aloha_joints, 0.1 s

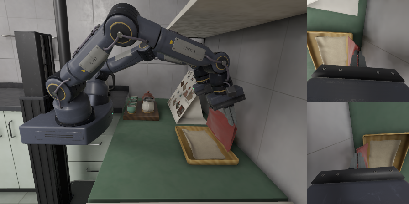R joints 14 46 17 66 -39 48 -79, 683 -287 156, 40 1 -91, -91 -1 -40, 2. L joints -20 71 28 43 -60 67 -41, 681 -76 155, 40 0 -92, 92 2 40, 2. Torso joints 506. Base. Camera 375 -870 386, 3 96 -27, 100 -2 4
[-0.346, 1.245, 0.482, 0.748, -1.055, 1.165, -0.723, 0.02, 0.243, 0.803, 0.298, 1.147, -0.673, 0.845, -1.375, 0.02, 0.506, 0.000, 0.000, 0.000]

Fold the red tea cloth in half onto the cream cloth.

[-0.346, 1.244, 0.482, 0.749, -1.056, 1.164, -0.722, 0.00, 0.243, 0.803, 0.297, 1.148, -0.673, 0.844, -1.374, 0.02, 0.506, 0.000, 0.000, 0.000]
